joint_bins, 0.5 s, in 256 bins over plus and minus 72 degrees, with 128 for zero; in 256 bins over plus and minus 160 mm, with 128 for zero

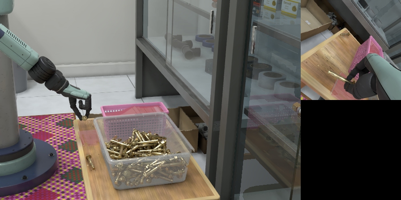R joints 105 117 43 84 -21 -4 -107, 345 -300 65, 14 -11 -98, 98 12 13, 0, tips 15 36 124, 16 55 125, 7 45 63, -10 42 56, -22 42 51. Camera 228 -1834 706, 22 91 -35, 97 -23 2

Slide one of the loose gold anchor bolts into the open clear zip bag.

133 127 128 122 35 123 226 0 128 128 128 128 128 128 128 128 128 128 128 128 128 128 128
